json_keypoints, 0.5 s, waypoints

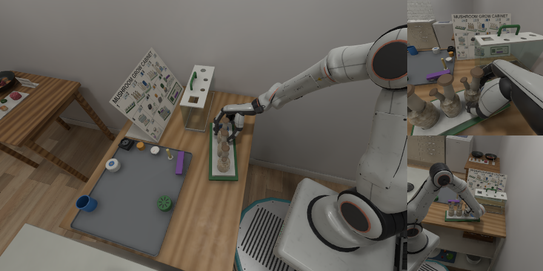R 558 -137 80, 7 56 -83, 99 -12 0, 46, tips 21 28 177, 34 95 178, 9 96 178, -14 61 79, -31 60 72. Base. Camera 341 312 791, 34 -46 -82, -83 -55 -4
{"arm": {"points": [549.1, -204.0, 178.8, 525.0, -133.1, 79.5, 590.1, -141.2, 79.6], "thumb": [20.8, 28.4, 176.6], "index": [33.9, 94.9, 178.1], "middle": [9.1, 95.6, 178.2], "ring": [-14.0, 61.2, 79.3], "little": [-31.1, 59.7, 71.9]}, "base": [0.0, 0.0, 0.000]}

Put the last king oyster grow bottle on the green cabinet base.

{"arm": {"points": [549.1, -203.4, 176.7, 532.6, -133.5, 77.2, 582.8, -139.9, 77.3], "thumb": [22.9, 55.2, 170.7], "index": [31.5, 79.4, 174.1], "middle": [8.8, 84.7, 174.6], "ring": [-14.2, 61.6, 79.0], "little": [-30.3, 59.1, 72.4]}}
